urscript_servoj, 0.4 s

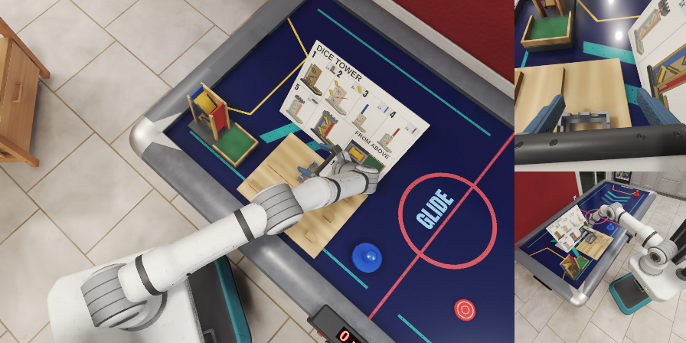R joints 81 79 54 48 76 46, 324 -602 829, 67 38 -64, 49 -87 -1, 100. Torso joints 588. Base. Camera -57 -289 2103, 29 -10 -95, -31 -95 0
servoj([1.4051, 1.3806, 0.9402, 0.8396, 1.3285, 0.7957])
rq_move(24)
set_torso([0.588])
set_base([0.000, 0.000, 0.0000])

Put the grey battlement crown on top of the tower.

servoj([1.4581, 1.3771, 0.9430, 0.8124, 1.3535, 0.7715])
set_base([0.000, 0.000, 0.0001])
